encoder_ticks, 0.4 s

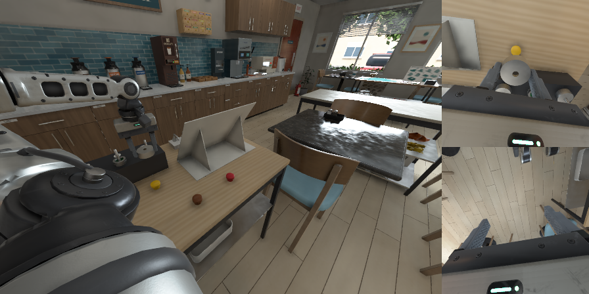R joints -6 137 42 99 -36 105 -142, 311 -256 445, 0 0 -100, 0 100 0, 110. L joints 56 126 -64 108 108 -81 66, 192 566 191, 0 0 -100, -99 14 0, 55. Torso joints 385. Base. Head 48 32. Camera 100 66 480, 57 63 -54, 74 -67 0
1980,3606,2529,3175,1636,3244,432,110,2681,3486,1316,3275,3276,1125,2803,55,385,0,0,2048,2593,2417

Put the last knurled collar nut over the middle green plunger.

1981,3606,2529,3175,1635,3244,431,110,2677,3505,1265,3056,3304,1096,2744,44,385,0,0,2048,2591,2417
